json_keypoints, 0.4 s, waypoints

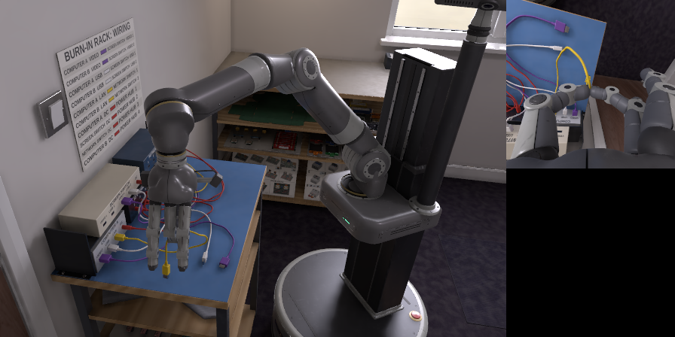R 688 159 155, 4 9 -100, 40 91 10, 0, tips 0 -12 159, 30 94 176, 0 8 161, -30 95 176. Base. Camera 811 855 756, -34 -78 -52, -92 38 3
{"arm": {"points": [683.0, 148.5, 274.8, 683.7, 150.1, 154.4, 691.8, 168.3, 156.3], "thumb": [0.0, -12.5, 159.0], "index": [30.3, 94.5, 176.2], "middle": [0.0, 8.0, 160.9], "ring": [-30.3, 95.0, 176.4]}, "base": [0.0, 0.0, 0.000]}

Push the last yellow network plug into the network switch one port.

{"arm": {"points": [622.4, 88.6, 177.3, 622.8, 91.0, 57.0, 623.7, 110.8, 59.0], "thumb": [0.0, -6.8, 155.6], "index": [30.3, 94.0, 176.5], "middle": [0.0, -1.7, 155.1], "ring": [-30.3, 94.6, 176.5]}, "base": [0.1, 0.0, 0.000]}
